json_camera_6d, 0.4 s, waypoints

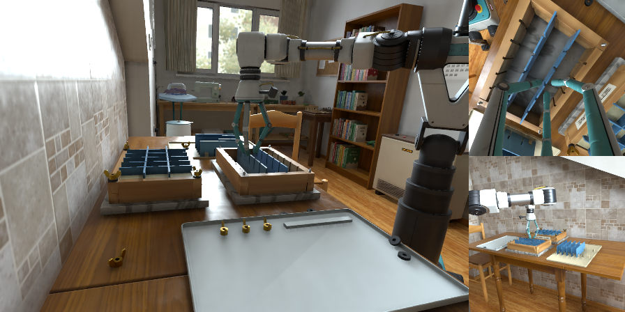R 44 -17 808, 0 97 23, -96 7 -27, 24, tips 0 -18 200, 16 9 200, -16 9 200. Base. Camera 288, 5 -96 -26
{"arm": {"position": [0.044, -0.017, 0.808], "rotation": [0.282, 0.224, -0.933, -0.959, 0.066, -0.274], "gripper": 0.024, "thumb": [0.000, -0.018, 0.200], "index": [0.016, 0.009, 0.200], "middle": [-0.016, 0.009, 0.200]}, "base": [0.000, 0.000, 0.000]}

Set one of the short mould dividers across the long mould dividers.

{"arm": {"position": [0.003, -0.069, 0.926], "rotation": [0.670, 0.185, -0.719, -0.742, 0.168, -0.649], "gripper": 0.024, "thumb": [0.000, -0.019, 0.200], "index": [0.016, 0.009, 0.200], "middle": [-0.016, 0.010, 0.200]}, "base": [0.000, 0.000, 0.000]}
